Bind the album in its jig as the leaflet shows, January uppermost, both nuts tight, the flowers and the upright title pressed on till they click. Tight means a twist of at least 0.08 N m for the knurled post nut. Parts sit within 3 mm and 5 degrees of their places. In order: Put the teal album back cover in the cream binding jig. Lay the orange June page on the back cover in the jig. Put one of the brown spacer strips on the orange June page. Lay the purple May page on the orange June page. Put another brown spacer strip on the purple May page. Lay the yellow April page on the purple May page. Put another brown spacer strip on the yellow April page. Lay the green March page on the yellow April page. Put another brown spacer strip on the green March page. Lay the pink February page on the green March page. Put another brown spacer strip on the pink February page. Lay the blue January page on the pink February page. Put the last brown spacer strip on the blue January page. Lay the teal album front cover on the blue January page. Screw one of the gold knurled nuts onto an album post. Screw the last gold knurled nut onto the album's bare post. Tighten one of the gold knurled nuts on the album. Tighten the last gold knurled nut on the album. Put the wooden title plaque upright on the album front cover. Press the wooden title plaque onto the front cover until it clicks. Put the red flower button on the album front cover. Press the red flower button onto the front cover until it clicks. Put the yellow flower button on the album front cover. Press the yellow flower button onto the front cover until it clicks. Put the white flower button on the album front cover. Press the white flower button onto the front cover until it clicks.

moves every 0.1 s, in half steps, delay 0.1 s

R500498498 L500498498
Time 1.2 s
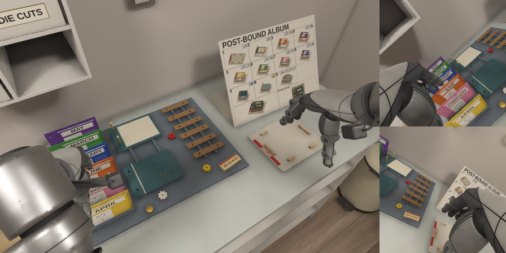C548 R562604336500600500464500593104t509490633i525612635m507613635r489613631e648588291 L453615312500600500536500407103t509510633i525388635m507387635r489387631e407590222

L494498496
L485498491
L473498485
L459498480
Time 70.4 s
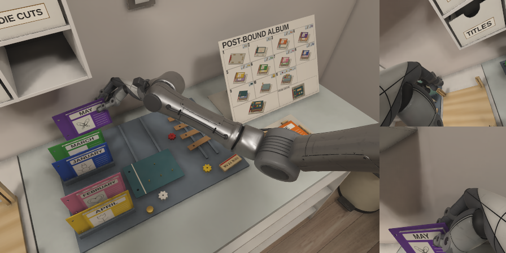C548 R435635395423553463451490587000t517541634i526557636m506557635r488556631e558625341 L404578282500600500581500441103t509510633i525388635m507387635r489387631e430553180

R545452524t505541477r500494497
R533462518t505541477
R523476511t505541477
R512488503t505541477
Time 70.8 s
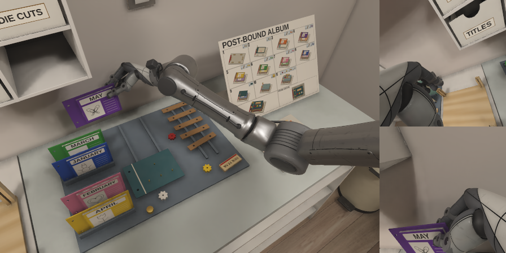C548 R444626400424553463451490587000t517541634i526557636m506557635r488556631e564624345 L404578282500600500581500441103t509510633i525388635m507387635r489387631e430553180

Rt505541477
R502498500t505541477
Rt505541477
R504498500t505541477
R518498499498500504500t505541477
R536496498496500508500t504541477m500490495
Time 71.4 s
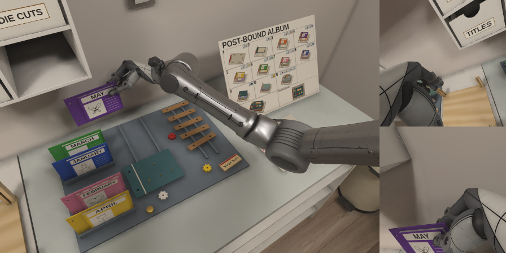C548 R444625400424552462451490587000t517541634i526557636m506557635r488556631e565624346 L404578282500600500581500441103t509510633i525388635m507387635r489387631e430553180

R562494497493498512500t504541477
R586496497487498519500t504541477
R608496496483496525500t504540477r501494497
R624494495481496527500t504540477
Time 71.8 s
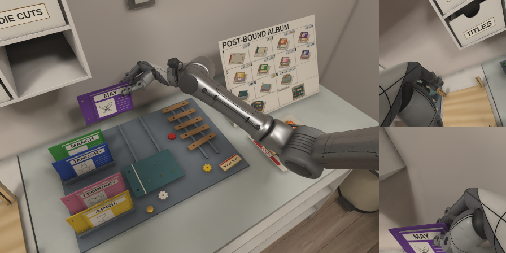C548 R456625400419543460452491587000t517541634i526557636m507557635r488556631e577629345 L404578282500600500581500441103t509510633i525388635m507387635r489387631e430553180

R628494493481496527500t504541477
R630494493481496527500t504541477
R628496495479494525500t504540477
R626498497479494519500t504540477
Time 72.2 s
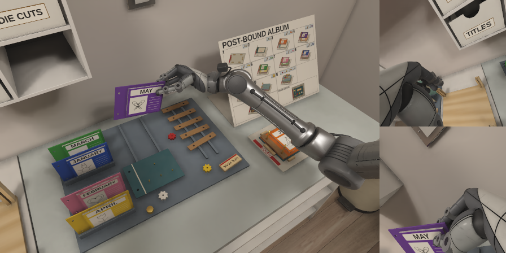C548 R483623398414521454452493587000t517541634i526557636m507557635r489556631e603634341 L404578282500600500581500441103t509510633i525388635m507387635r489387631e430553180

R622502497476494507500t504541477
R618506497472492496500t504541478
R614512502469490480500t504541478
R612516504466490468500t504541478m499491496
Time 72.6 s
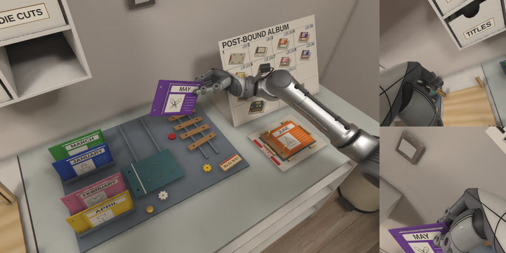C548 R510623398414507449449505586000t517541634i526557636m507557635r489556631e626631337 L404578282500600500581500441103t509510633i525388635m507387635r489387631e430553180

R610518504464488464500t504541478
R610520504464488460500t504541478
R608520504466488460500t504541477m499491495
R608522504464488458500t504541477
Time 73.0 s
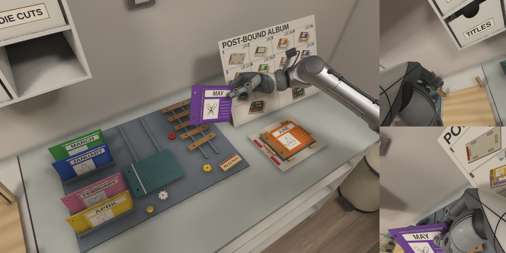C548 R534628398421514440449540576000t517541634i526557636m507557635r489556631e646618342 L404578282500600500581500441103t509510633i525388635m507387635r489387631e430553181

R608520506464488458500t504541477
R608520506466488458500t504541478
R608522504466488460500t504541478
R608522504464488460500t504541478
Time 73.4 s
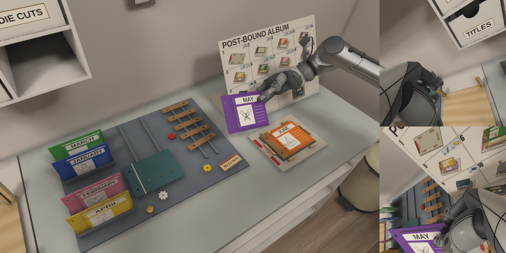C548 R558633399432519430461572557000t517541634i526557636m507557635r489556631e657602348 L404578282500600500581500441103t509510633i525388635m507387635r489387631e430553181

R608522504464488458500t504541478
R606522504466486458500t504541478
R596518505470488462500t504541478m499491496
R584514503472490467500t504541478
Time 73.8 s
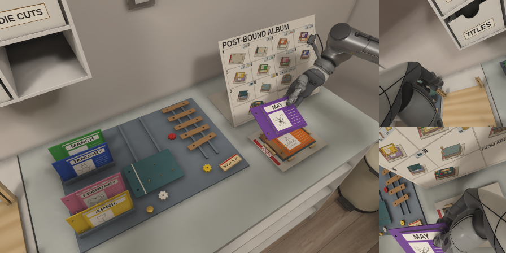C548 R582639400443517419483593532000t517541634i526557636m507557635r489556631e659589356 L404578282500600500581500441103t509510633i525388635m507387635r489387631e430553181

R566512500479492475500t504541478
R546508501485494481500t504541478
R528504498491494488500t504541478
R512500497t504541478
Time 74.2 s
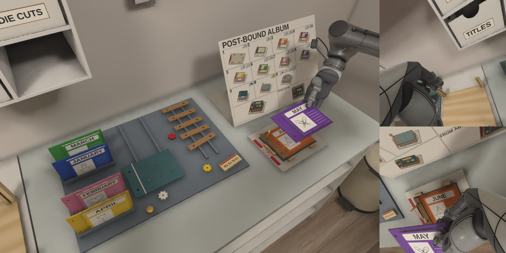C548 R596642400450513414500599515000t517541634i526557636m506557635r489556631e656584361 L404578282500600500581500441103t509510633i525388635m507387635r489387631e430553181

R504498498500498498500t504541478
Rt504541478
Rt504541478
Rt504541478
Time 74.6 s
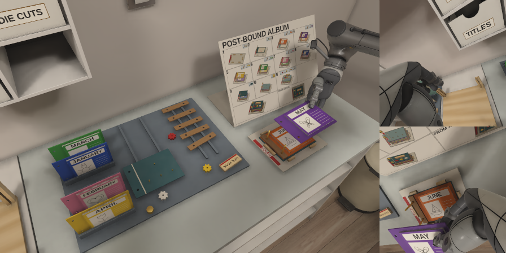C548 R598642400452513413502599514000t517541634i526557636m506557635r489556631e656584362 L404578282500600500581500441103t509510633i525388635m507387635r489387631e430553181

Rt504541478
Rt504541478
R500498496t504541478
Rt504541478
R500496496t504541478
Rt504541478
Rt504540478
Rt504540478
R500502498t504541478
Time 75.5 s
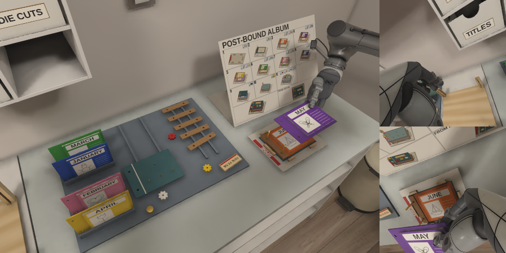C548 R598642400452513413502599514000t517541634i526557636m506557635r489556631e656583361 L404578282500600500581500441103t509510633i525388635m507387635r489387631e430553181

R496508502t504541478
R494516506t504540478
R491524513500500498500t504540478
R489532515t504540478
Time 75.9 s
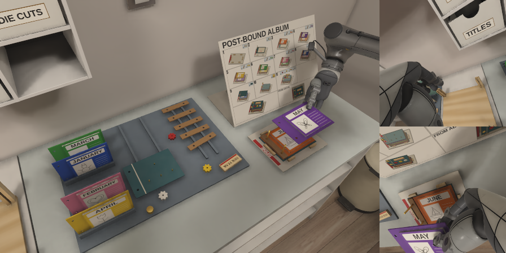C548 R597645402452513413502599514000t517541634i526557636m506557635r489556631e654585362 L404578282500600500581500441103t509510633i525388635m507387635r489387631e430553181

R487534515t504540478
R489532511t504540478i493474487
R492526506502500498500t504540478
R496516504t504540478
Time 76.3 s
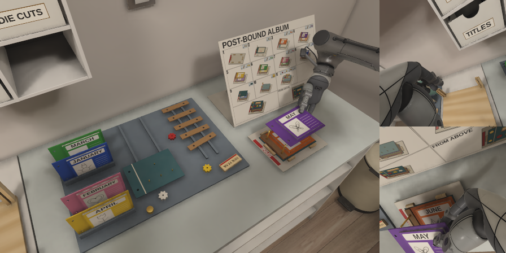C548 R594653405452513413503599513000t517541634i526557636m506557635r489556631e646590365 L404578282500600500581500441103t509510633i525388635m507387635r489387631e430553181

R500508500t504540478
R500504496t504540478
Rt503540478m500492496
Rt503540478
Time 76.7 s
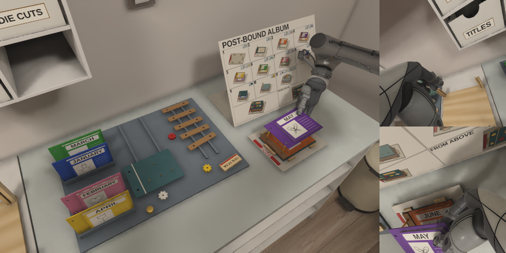C548 R594655406452514413504599514000t517541634i526557636m506557635r489556631e644592366 L404578282500600500581500441103t509510633i525388635m507387635r489387631e430553180

Rt503540478r500493497
Rt503540478
Rt503540478
R502498498t503540478
Rt503540478
R500500498t503540478
R500502498t503540478
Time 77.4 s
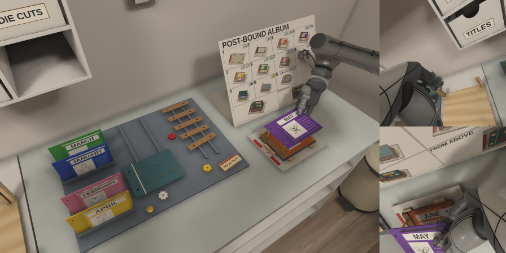C548 R594655406452514413504599514000t517541634i526557636m507557635r489556631e644592366 L404578282500600500581500441103t509510633i525388635m507387635r489387631e430553180

R500504496t503540478
R500506496t503540478
R502508498t503540478
R502508498t503540478
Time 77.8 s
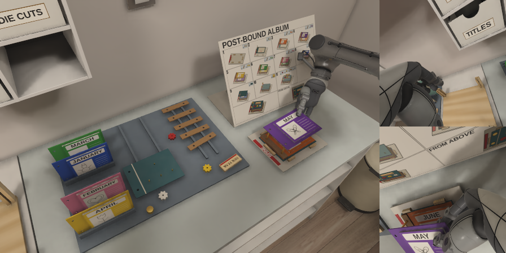C548 R594657406452514413504599514000t517541634i526557636m507557635r489556631e643593366 L404578282500600500581500441103t509510633i525388635m507387635r489387631e430553181

R500508498t503540478
Rt503540478
R500500496t503540478
Rt503540478
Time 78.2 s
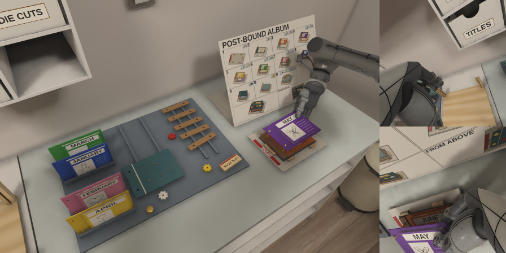C548 R594659406452514413504599514000t517541634i526557636m507557635r489556631e641594366 L404578282500600500581500441103t509510633i525388635m507387635r489387631e430553181

Rt503540478
Rt503540478r500493496
R502498498502500500500t503540478
Rt503540478
R500500496502500498500t503540478
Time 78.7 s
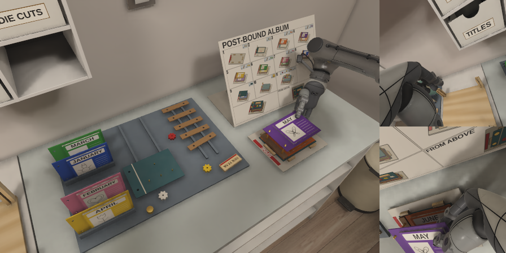C548 R594659406452514413504599514000t517541634i526557636m507557635r488556631e642594366 L404578282500600500581500441103t509510633i525388635m507387635r489387631e430553180

R500502496504500496500t503540478r501494497
R500502498506500494500t503540478
R500502498506500492500t503540478
R500502496506500492500t503540478
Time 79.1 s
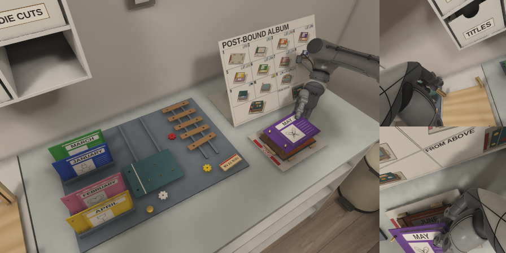C548 R594660406453518414507598517000t517541634i526557636m507557635r489556631e643594365 L404578282500600500581500441103t509510633i525388635m507387635r489387631e430553181

R498504496506500494500t503540478
R500504498504500494500t503540478
R500502498504500494500t503540478
R500502498504500494500t503540478
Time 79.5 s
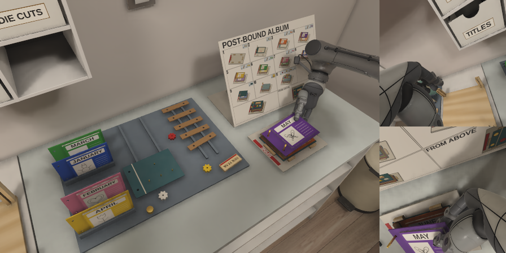C548 R594662406454523414512597520000t517541634i526557636m507557635r489556631e644593365 L404578282500600500581500441103t509510633i525388635m507387635r489387631e430553181

R500502496504500496500t503540478
Rt501522491i497486494m499496498r500497498
Rt500499500i500499500m500499500r500499500
Ri499501500m500501500r500501500
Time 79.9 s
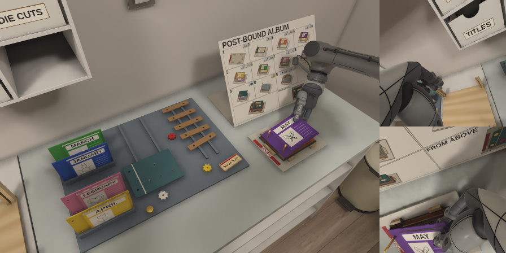C548 R594663406455527415515596522000t517540634i526557636m507557635r489556631e645593365 L404578282500600500581500441103t509510633i525388635m507387635r489387631e430553181

Ri499501500
Rt500501499i500504500r500501500
Rt500501499i501507501m500502500r500501500
Rt500498499i500507499m500505500r500505500
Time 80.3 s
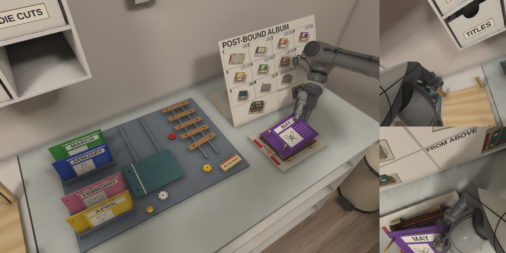C548 R594663406455527415515596522004t516537634i525556636m507558635r489558631e645593365 L404578282500600500581500441103t509510633i525388635m507387635r489387631e430553181

Rt499496500i501513499m500507500r500507500
Rt499497500i500512499m500506500r500506500
R502498498t500500501i500504499m500507501
Ri499497500m500507502r500502500
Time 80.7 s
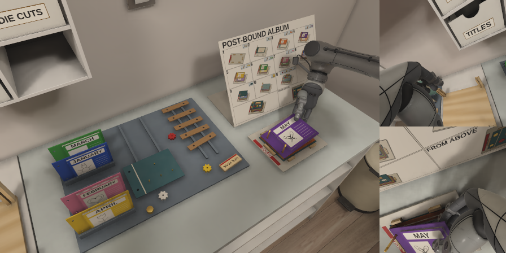C548 R594662406455527415515596522015t516534634i526569636m507561634r489564631e645593365 L404578282500600500581500441103t509510633i525388635m507387635r489387631e430553181

Ri499496500m500508502
R504500500t500501500
R506500502m500509503
R510502501
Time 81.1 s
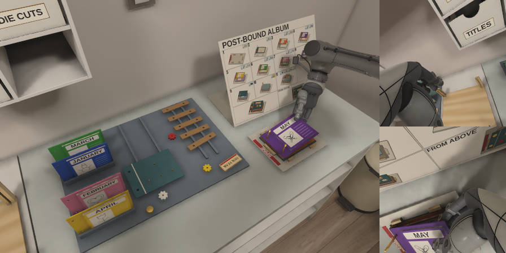C548 R594662406455527415515596523013t516535635i525566636m506563634r489566631e645592365 L404578282500600500581500441103t509510633i525388635m507387635r489387631e430553181

R514502505m500508502
R523502509
R529502514
R533500516m499507502
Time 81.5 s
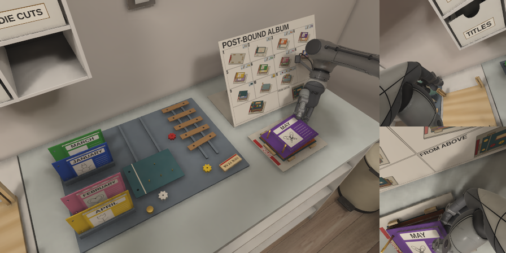C548 R597662408455527415515596523014t516535635i525565636m507565635r489566631e644592366 L404578282500600500581500441103t509510633i525388635m507387635r489387631e430553181

R535494516m500503501
R535482510m500499500
R530468502502498500500m500495499
R518458495504494502500t499497500i500504500m500499499r500503500
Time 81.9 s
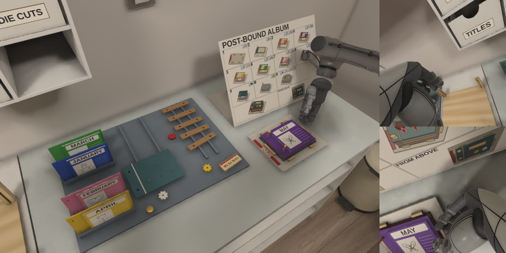C548 R604661412455527415515596522017t516535635i525565636m506571637r489566631e643591367 L404578282500600500581500441103t509510633i525388635m507387635r489387631e430553181

R499454486510490505500t499493500i500507500m500504499r500507500
R481458479517486511500i500507500
R463468476523480519500
R449478477527474523500
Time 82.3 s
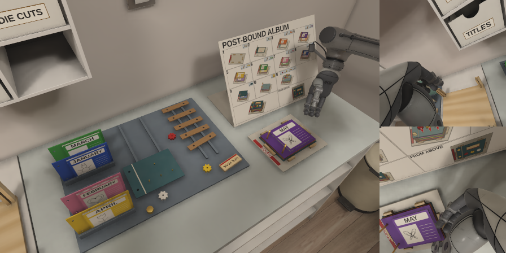C548 R604653409460532414509595531026t515530635i525572636m506572635r489572631e651585364 L404578282500600500581500441103t509510633i525388635m507387635r489387631e430553180

R441484477531470524500
R437488475533470524500
R439490475533470526500
R439490475533468526500
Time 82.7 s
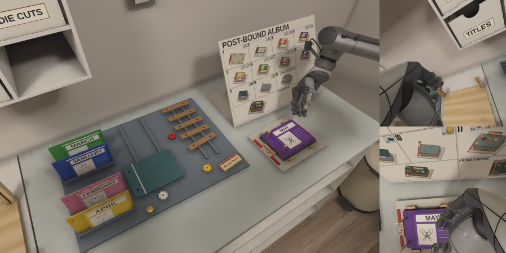C548 R593650405472546416485585551028t515529634i525573636m506573635r489573631e657585360 L404578282500600500581500441103t509510633i525388635m507387635r489387631e430553181

R438490473535468526500
R436490473535470524500
R434492474535472522500
R427498476537478516500
